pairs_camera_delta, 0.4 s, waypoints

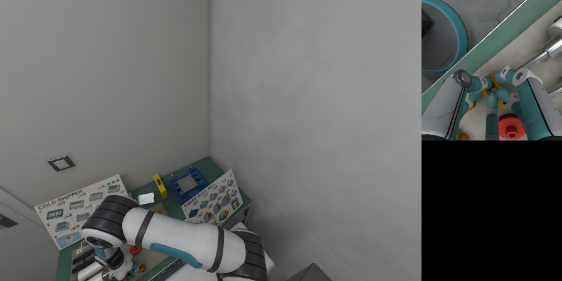R -418 684 719, 5 86 51, -49 -42 76, 12, tips 0 -13 144, 20 -7 148, 8 12 144, -8 12 146, -20 -7 147. Base. Camera 1033, 0 -80 -60

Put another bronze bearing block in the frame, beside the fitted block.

position x=+1 y=-24 z=-16 rotation rx=+0.0 ry=+0.6 rz=+0.0 grip=-12 thumb thumb_x=+0 thumb_y=+1 thumb_z=+0 index index_x=-11 index_y=+4 index_z=-5 middle middle_x=-2 middle_y=-4 middle_z=-2 ring ring_x=+3 ring_y=-6 ring_z=-4 little little_x=+11 little_y=+4 little_z=-5 | base forward=+0 left=+0 turn_left=+0.0
